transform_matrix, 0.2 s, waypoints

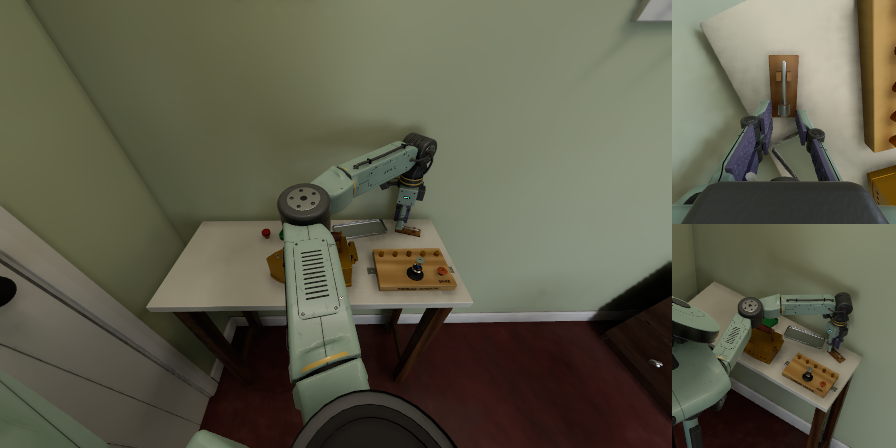R 840 40 38, 0 0 -100, -100 -5 0, 30. Base. Camera 234 31 520, 70 28 -66, 37 -93 0
matrix: 0.052 -0.999 -0.002 0.840 -0.999 -0.052 -0.002 0.040 0.002 0.002 -1.000 0.038; gripper: 0.030
base: 0.000 0.000 0.000

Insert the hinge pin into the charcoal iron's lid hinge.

matrix: 0.062 -0.998 -0.004 0.840 -0.998 -0.062 -0.001 0.040 0.001 0.004 -1.000 0.026; gripper: 0.007
base: 0.001 0.000 0.000
